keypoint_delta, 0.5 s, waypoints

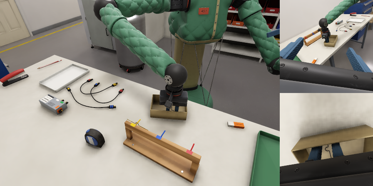R 114 561 540, 0 100 0, -99 0 15, 23. L 554 266 676, -96 16 -24, -16 40 90, 110. Camera 577, -3 62 78, 100 5 0

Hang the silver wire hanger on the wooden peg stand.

R499501500487500502514500498 L500500500500500500500500500
